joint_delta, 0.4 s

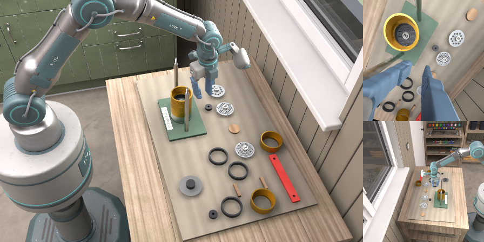R joints -13 35 89 0 54 77, 628 134 189, 4 1 -100, 90 42 4, 28. Torso joints 200. Base. Camera 492 -837 1182, 3 64 -77, 100 -4 0

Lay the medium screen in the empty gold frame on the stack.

R574594397529479311500 B500500500
